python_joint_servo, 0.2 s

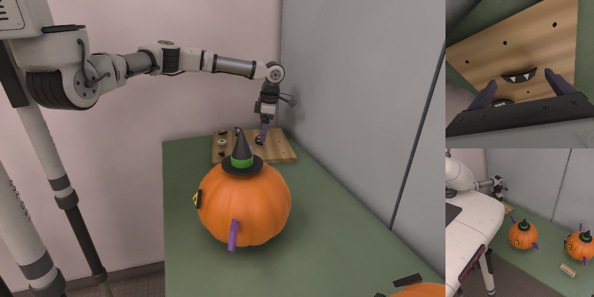R joints -51 91 103 72 86 86 8, 804 176 61, -14 7 -99, -48 -88 1, 100. Torso joints 682. Base. Camera 344 -637 476, 30 84 -46, 93 -37 -6
arm.servo_j([-0.883, 1.580, 1.805, 1.264, 1.502, 1.508, 0.131])
arm.gripper.move(0.100)
torso.move(0.682)
base.move(0.000, 0.000, 0.000)

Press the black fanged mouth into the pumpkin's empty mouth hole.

arm.servo_j([-0.872, 1.552, 1.824, 1.243, 1.523, 1.481, 0.130])
